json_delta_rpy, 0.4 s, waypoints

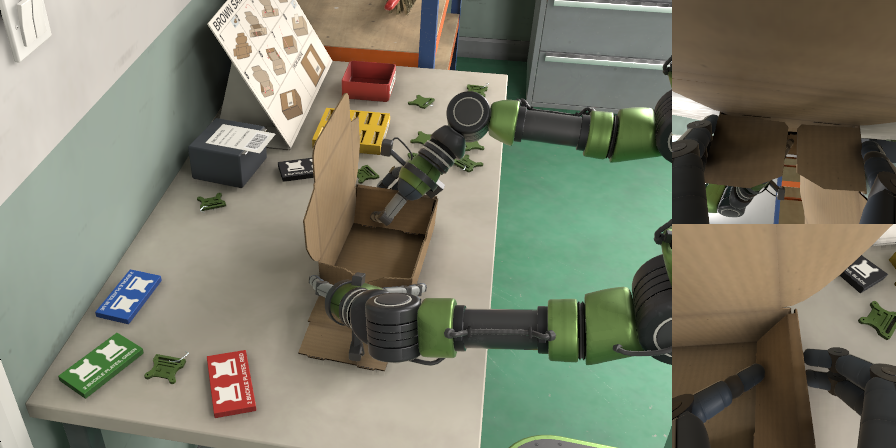R 522 -160 27, 64 -5 -77, -2 -100 6, 36, tips 0 -27 129, 12 26 131, -12 26 131. L 485 47 25, 2 -86 -50, 100 3 0, 126, tips 0 89 137, 12 -74 146, -12 -81 142. Base. Camera 278 985 868, 21 -77 -60, -97 -26 -1

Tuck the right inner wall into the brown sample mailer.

{"right": {"position": {"x": 0.1, "y": 2.8, "z": -4.9}, "rotation": {"roll": -5.0, "pitch": -0.3, "yaw": 0.0}, "thumb": {"thumb_x": 0.0, "thumb_y": 0.7, "thumb_z": 0.2}, "index": {"index_x": 0.0, "index_y": 0.3, "index_z": 0.1}, "middle": {"middle_x": 0.0, "middle_y": -0.1, "middle_z": 0.6}}, "left": {"position": {"x": 0.1, "y": 0.1, "z": 0.1}, "rotation": {"roll": 0.0, "pitch": -0.1, "yaw": -0.1}, "thumb": {"thumb_x": 0.0, "thumb_y": -9.2, "thumb_z": 5.1}, "index": {"index_x": 0.0, "index_y": 9.1, "index_z": 3.0}, "middle": {"middle_x": 0.0, "middle_y": 6.1, "middle_z": 3.1}}}
